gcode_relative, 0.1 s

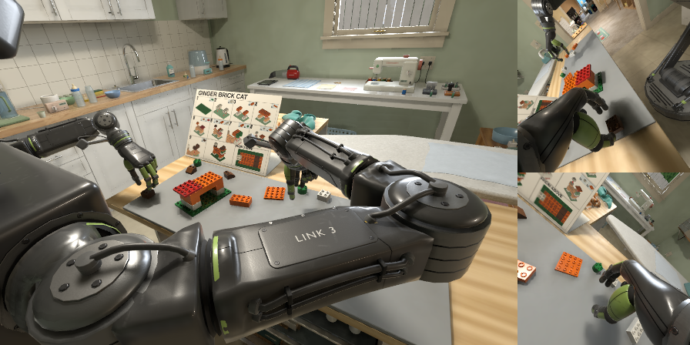R 533 -180 94, 1 1 -100, 100 9 1, 45, tips 15 17 124, 24 77 125, 6 77 125, -10 40 66, -22 39 60. L 387 299 60, 1 -3 -100, -6 100 -3, 46, tips 15 -16 124, 24 -77 125, 6 -77 125, -10 -40 66, -21 -39 59. Base. Camera 0 -407 490, 72 47 -51, 52 -86 -6

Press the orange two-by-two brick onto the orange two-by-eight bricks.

T1 G91 G1 X6.1 Y-16.0 Z-0.9 A0.0 B0.0 C-4.1 S44.8
T2 G91 G1 X0.0 Y0.0 Z0.0 A0.0 B0.0 C0.0 S45.6
